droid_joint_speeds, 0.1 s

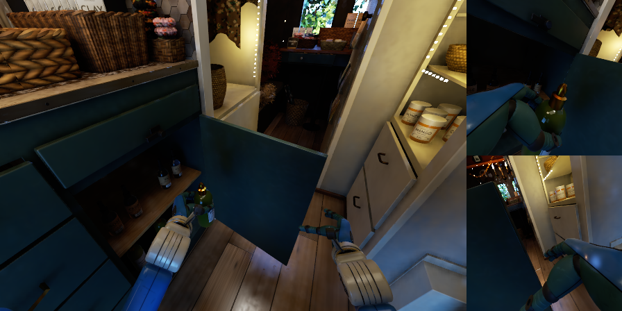R joints -13 17 -10 134 -10 -58 96, 513 -216 591, 69 49 -53, 58 -82 0, 96, tips 15 -12 123, 21 106 124, 4 106 125. L joints -6 10 -19 134 -21 -65 97, 527 149 625, 71 -49 -50, -57 -82 0, 52, tips 15 -10 124, 21 -76 126, 4 -77 125. Torso joints 287. Base. Head 6 36. Camera 140 9 1094, 81 8 -58, 10 -99 0

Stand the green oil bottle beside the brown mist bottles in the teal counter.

[0.00, 0.00, 0.00, 0.01, 0.00, -0.01, 0.00, 0.00, 0.000, 0.000, 0.000, 0.000, 0.000, 0.000, 0.000, 0.000, 0.000, -0.01, 0.00, -0.02, -0.01, -0.18, -0.06, 0.15, 0.62, 0.000, 0.000, 0.000, 0.000, 0.000, 0.000, 0.000, 0.000, 0.000, -0.003, 0.000, 0.000, 0.00, 0.00, 0.00]
